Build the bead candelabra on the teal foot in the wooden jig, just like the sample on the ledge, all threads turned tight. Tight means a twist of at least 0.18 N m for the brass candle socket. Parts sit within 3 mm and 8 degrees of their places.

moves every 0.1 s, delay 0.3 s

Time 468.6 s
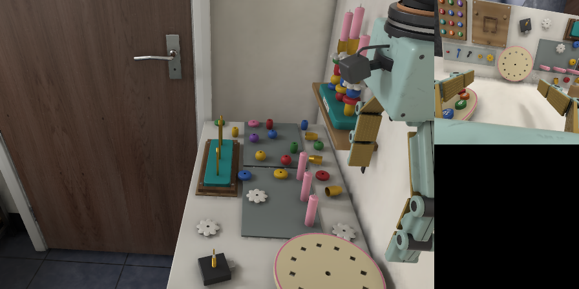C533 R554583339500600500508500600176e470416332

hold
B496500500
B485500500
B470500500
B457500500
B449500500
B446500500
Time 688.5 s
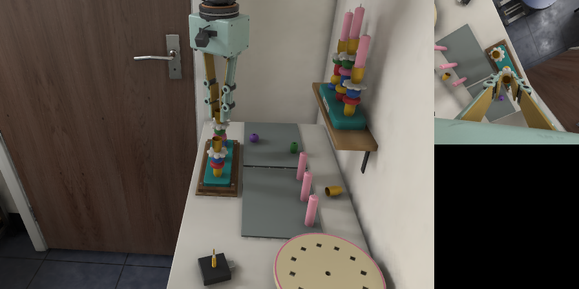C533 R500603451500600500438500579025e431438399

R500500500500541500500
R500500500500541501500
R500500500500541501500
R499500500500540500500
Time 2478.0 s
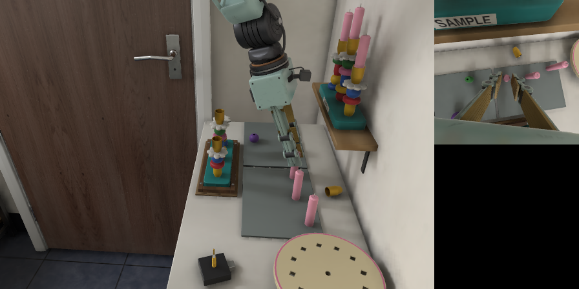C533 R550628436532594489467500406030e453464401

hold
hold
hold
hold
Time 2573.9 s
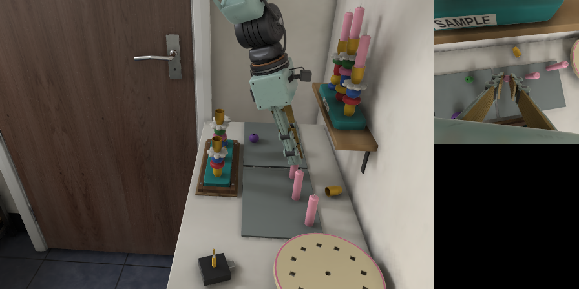C533 R550628436532594489467500406018e453464401

hold
R500500500
hold
hold
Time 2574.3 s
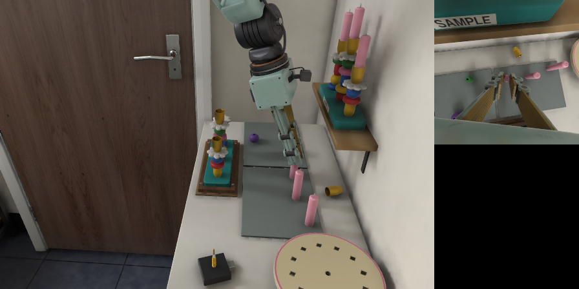C533 R550628436532594489467500406022e453464401

hold
R500483500
R500468500500500500506
R499466500
R500480500
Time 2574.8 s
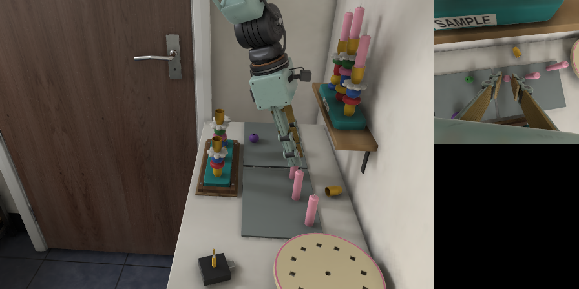C533 R550628436532594489467500406030e452462401

R500493500
hold
R500500500
hold
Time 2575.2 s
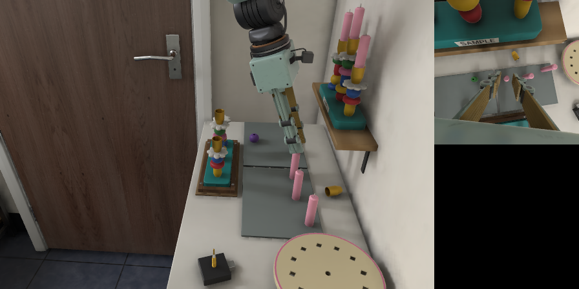C533 R549616436532594489467500406036e449456399

hold
hold
R500516500
R500530500
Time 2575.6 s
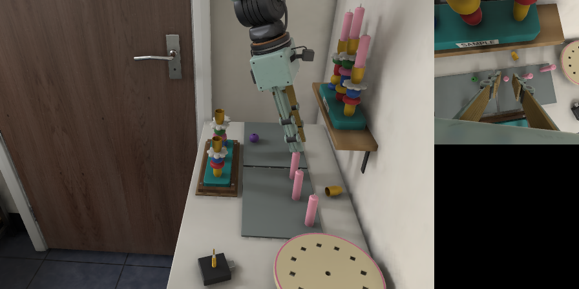C533 R549616436532594489467500406036e449456399

R501533500
R500522500
R500510500
hold
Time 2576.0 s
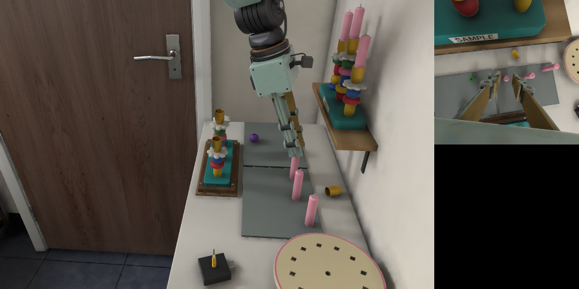C533 R549624436532594488467500406036e452462401

hold
R500500500500500500478
hold
hold
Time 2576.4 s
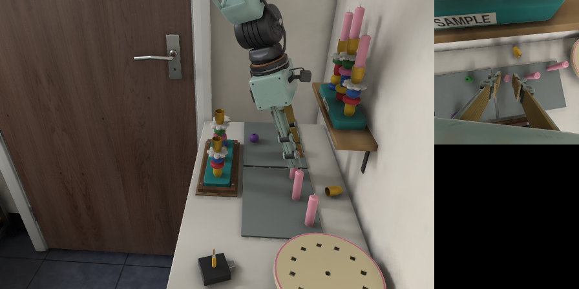C533 R550628436532594489467500406036e453464401

hold
hold
hold
hold
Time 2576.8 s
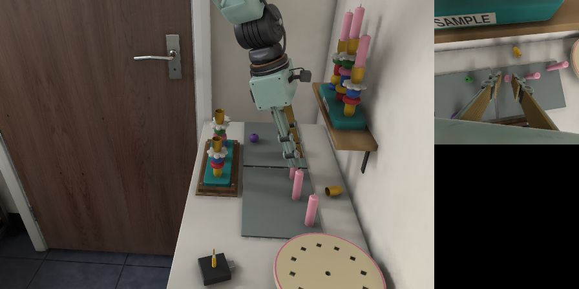C533 R550628436532594489467500406019e453464401

R500500500500500500493
R500500500500500500504
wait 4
R500491500
R500484500
R499490500
R500504500
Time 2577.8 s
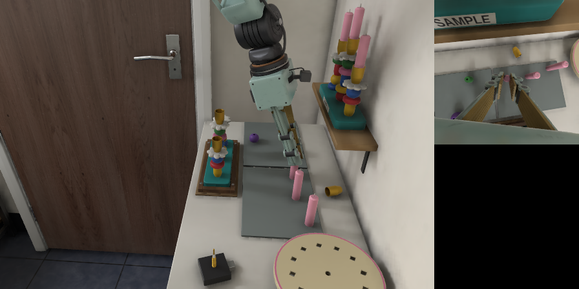C533 R550627436532594489467500406018e452463401

R501512500
R500510501
R500506501
hold
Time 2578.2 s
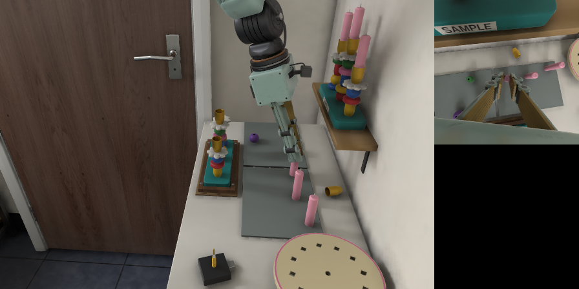C533 R549626436532594488467500406018e452463401

hold
hold
R500501500500500500511
hold
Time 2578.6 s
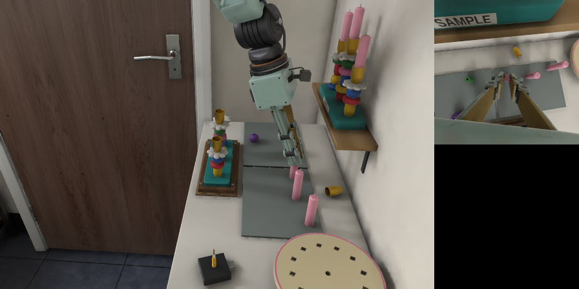C533 R549628436532594489467500406018e453464401

R500500500
hold
hold
hold
hold
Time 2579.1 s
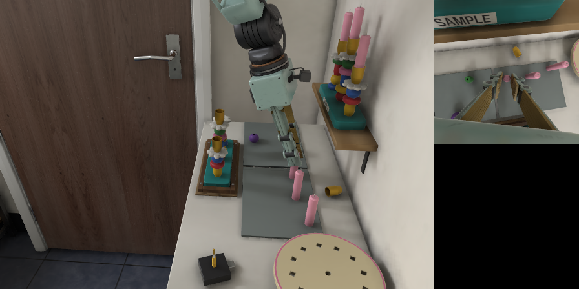C533 R550628436532594489467500406030e453464401

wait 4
R500483500
R500467500500500500506
R499466500
R500480500
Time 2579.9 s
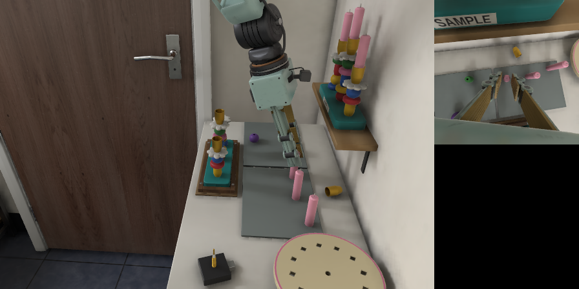C533 R550626436532594488467500406030e452462401

hold
R500497500
hold
hold
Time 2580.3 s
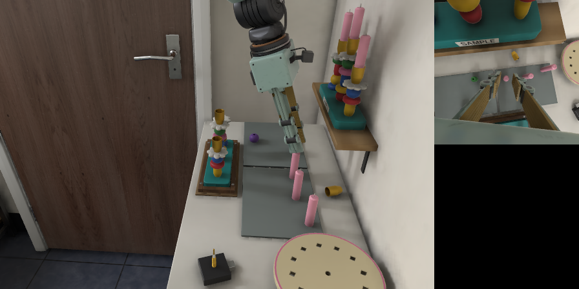C533 R549616436532594489467500406036e449456399

hold
hold
R501515500
R501530500
R501533500
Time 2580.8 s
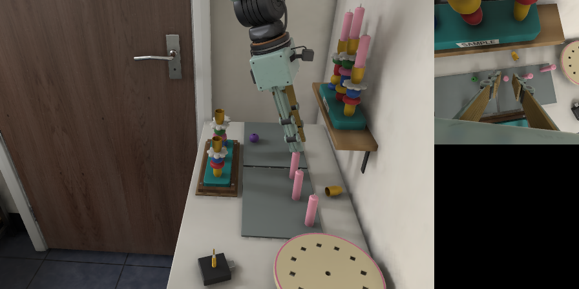C533 R549616436532594489467500406036e449456399

R499522500
R499510500
R500505500
hold
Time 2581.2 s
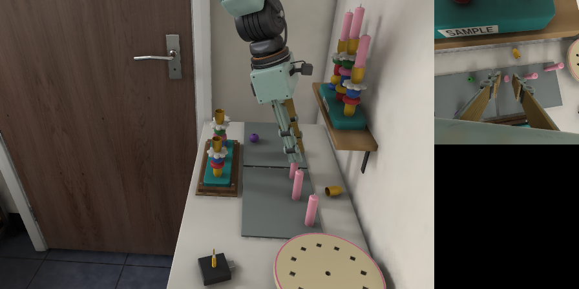C533 R550626436532594488467500406036e453463401

R500499500500500500478
hold
hold
hold
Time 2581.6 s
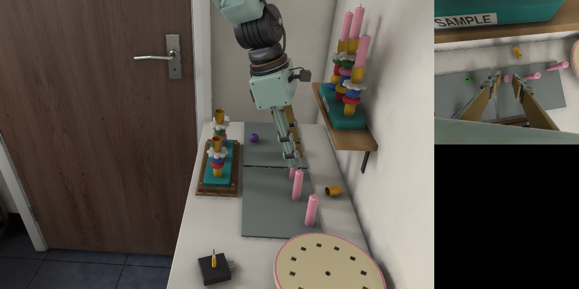C533 R550628436532594489467500406036e453464401

hold
hold
R500500500500500500493
R500500500500500500504
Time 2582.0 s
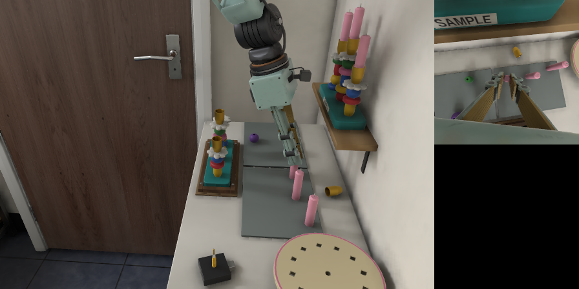C533 R550628436532594488467500406018e453464401

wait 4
R500491500
R500484500
R499490500
R500504500
R501512500
R501510500
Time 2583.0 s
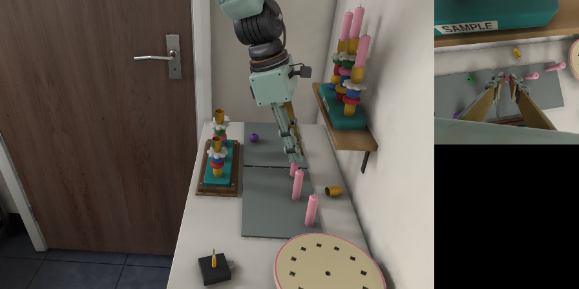C533 R549624436532594489467500406018e451461401

R500506500
hold
hold
hold
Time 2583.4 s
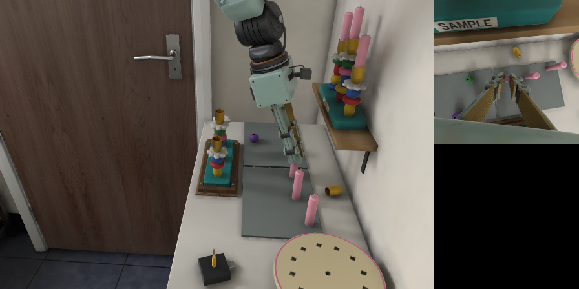C533 R550628436532594488467500406018e453464401

R500501500500500500511
hold
R500500500
hold
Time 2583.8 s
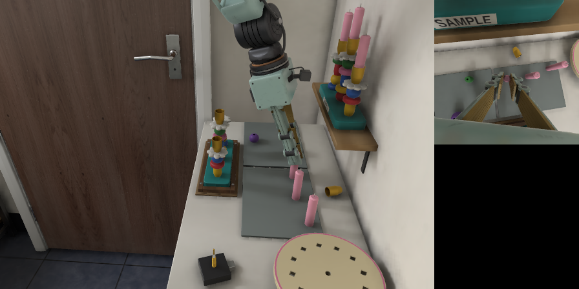C533 R550628436532594488467500406018e453464401

hold
hold
hold
hold
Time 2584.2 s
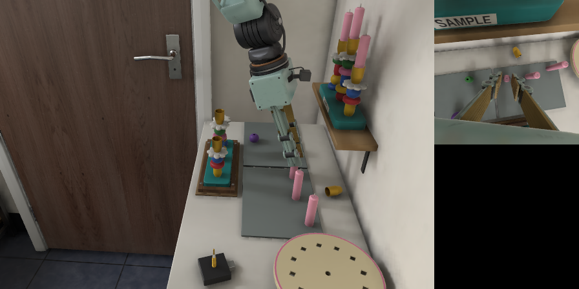C533 R550628436532594488467500406030e453464401

hold
R500483500
R500468500500500500506
R499466500
R500480500
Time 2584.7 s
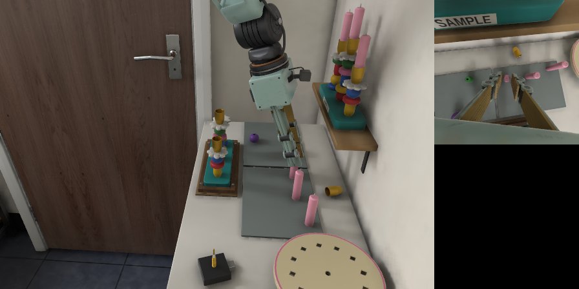C533 R549628436532594488467500406030e452462401

R500493499
hold
hold
hold
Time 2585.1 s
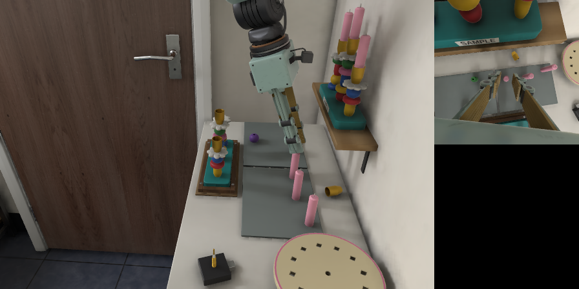C533 R549616436532594489467500406036e449456399

hold
hold
R501516501
R501530501
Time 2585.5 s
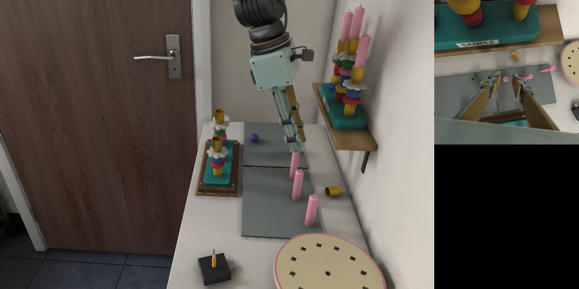C533 R549616436532594488467500406036e449456399

R501533501
R499522500
R499510500
hold
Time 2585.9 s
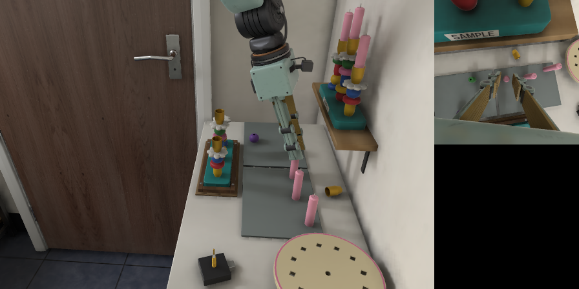C533 R550625436532594488467499406036e452463401

hold
R500499500501500500478
hold
R500500500
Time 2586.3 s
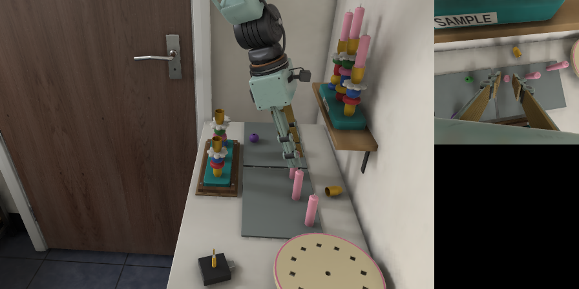C533 R549628436532594488467500406036e453464402

hold
hold
hold
R500500500500500500493
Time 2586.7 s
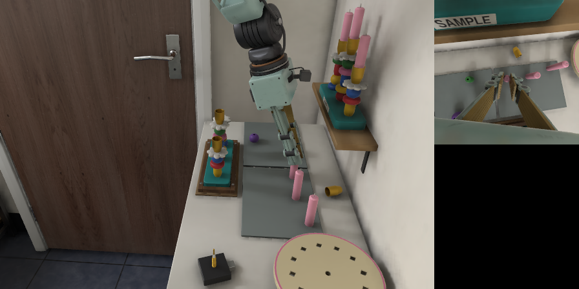C533 R550628436532594489467500406019e453464401

R500500500500500500504
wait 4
R500491500
R500484500
R500490500
R501504500
R501512499
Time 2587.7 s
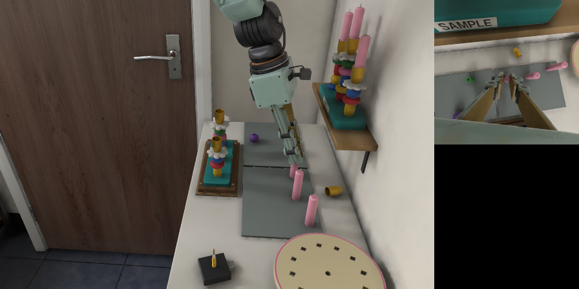C533 R549624436533594489467501406018e452462401

R500510500
R500506500
hold
hold
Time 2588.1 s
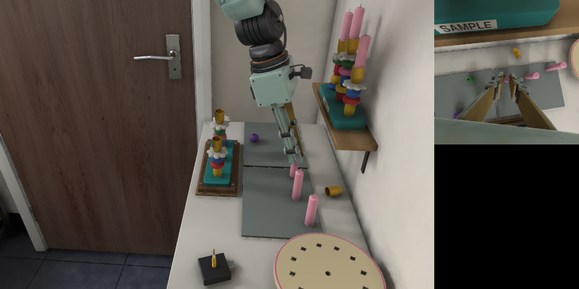C533 R550628436532594489467500406018e453463401

hold
R500501500500500500511
R500500500
hold
hold
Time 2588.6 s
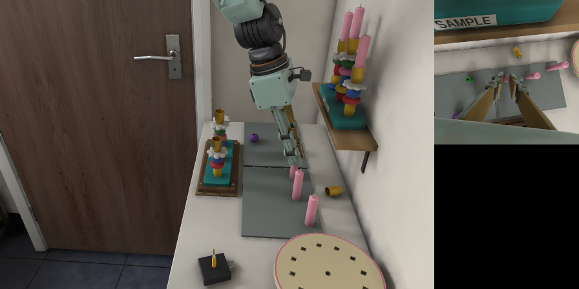C533 R550628436532594489467500406018e453464401

hold
hold
hold
R500483500
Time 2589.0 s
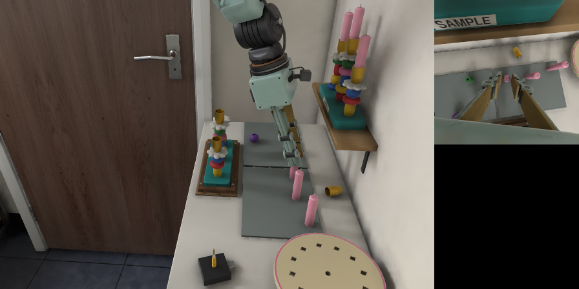C533 R550628436532594489467500406030e453464401

R500468500500500500506
R499467500
R500481500
R500493500
hold
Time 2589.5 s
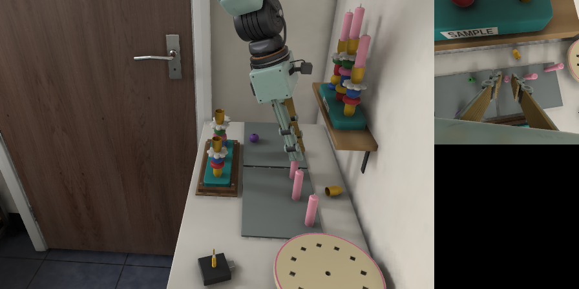C533 R550618436533594489467501406036e449457399

R500500500
hold
hold
hold
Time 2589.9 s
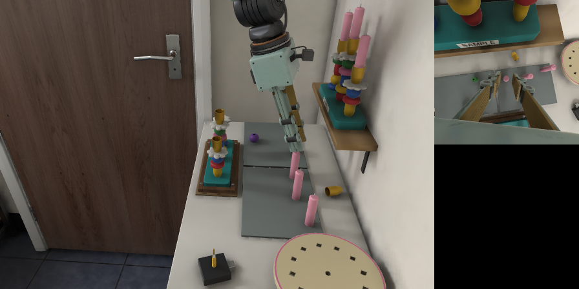C533 R549616436532594489467501406036e449456399

R500516500
R500530500
R501533501
R500522500500500500500
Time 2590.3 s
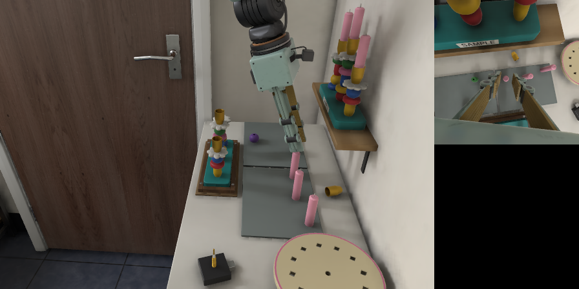C533 R549618436532594489467501406036e450458399

R500510500
hold
hold
R500499500500500500478
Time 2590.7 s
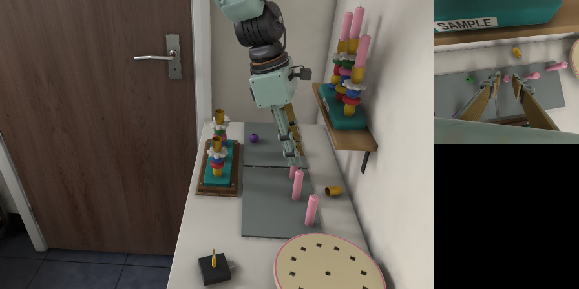C533 R550628436532594489467500406036e453464401

hold
hold
hold
hold
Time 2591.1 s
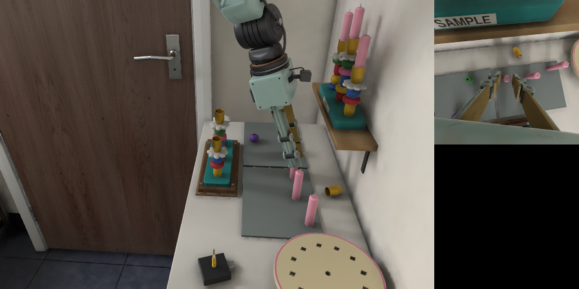C533 R550628436532594489467500406034e453464401

hold
hold
R500500500500500500493
R500500500500500500504
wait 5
R500491500
R500484500
R499490500
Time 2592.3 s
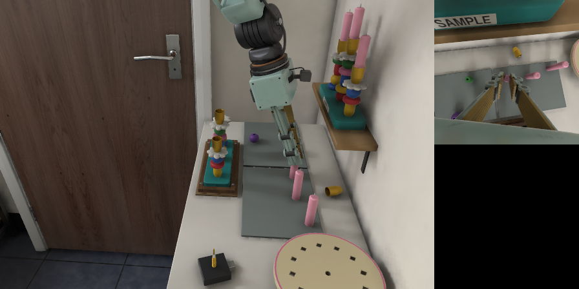C533 R550628436532594489467500406018e453464401

R500504500
R501512500
R501510500
R500506501
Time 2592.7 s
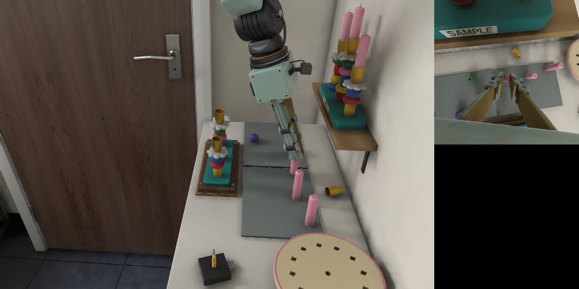C533 R549624436532594489467500406018e452462401

hold
R499500500
hold
hold
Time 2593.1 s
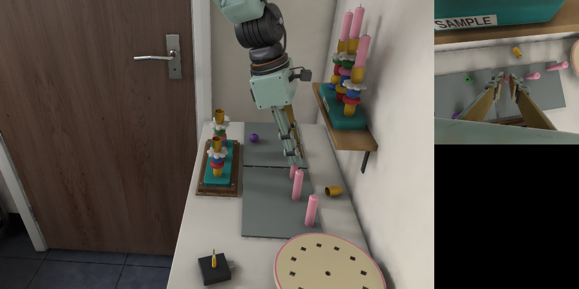C533 R550628436532594488467500406018e453464401

hold
R501500500500500500511
hold
R500500500
hold
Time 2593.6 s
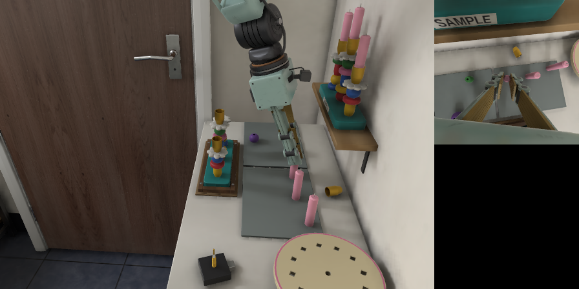C533 R550628436532594489467500406018e453464401

hold
hold
hold
hold
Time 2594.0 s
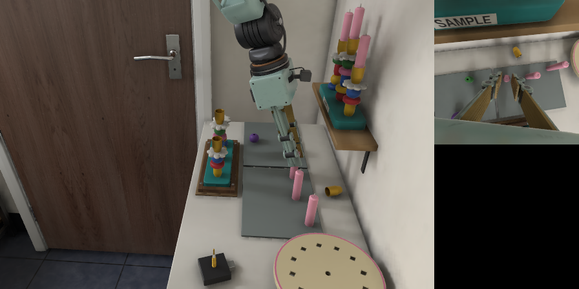C533 R550628436532594489467500406030e453464401

hold
hold
hold
R500483500
